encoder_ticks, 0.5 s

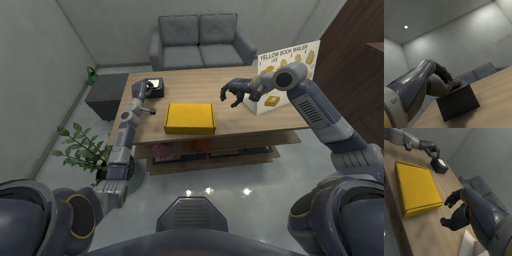R joints 56 71 -68 99 79 -67 -7, 531 -162 158, 13 12 -98, 71 68 18, 35, tips 15 22 124, 24 72 125, 7 72 126, -10 40 66, -21 39 60. L joints 32 27 -33 74 116 -9 -92, 704 228 102, 85 -22 -47, -49 -5 -87, 0, tips 16 -42 123, 23 -55 125, 6 -55 124, -10 -41 58, -21 -41 53. Torso joints 501. Base. Head 0 54. Camera 106 -1 552, 58 0 -82, 0 -100 0
2681,2859,1271,3179,2949,1290,1964,35,15,22,124,24,72,125,7,72,126,-10,40,66,-21,39,60,2415,2354,1676,2888,3365,1944,1005,0,16,-42,123,23,-55,125,6,-55,124,-10,-41,58,-21,-41,53,501,0,0,2048,2048,2668

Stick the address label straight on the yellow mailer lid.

2682,2858,1271,3180,2948,1290,1963,35,15,22,124,24,72,125,7,72,125,-10,40,67,-21,39,60,2652,2600,1185,2989,3500,2201,1212,0,16,-45,122,23,-53,124,6,-54,124,-11,-42,58,-21,-41,52,502,0,0,2048,2048,2668
